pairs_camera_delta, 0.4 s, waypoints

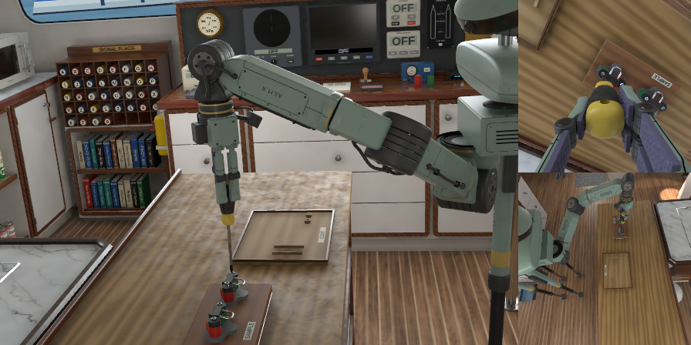R -66 32 1310, 8 95 31, 37 26 -89, 31. Base. Camera 685, -7 -95 -31

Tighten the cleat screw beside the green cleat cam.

position x=+2 y=-1 z=+1 rotation rx=-3.3 ry=-47.6 rz=-15.5 grip=-31 | base forward=+0 left=+0 turn_left=+0.0
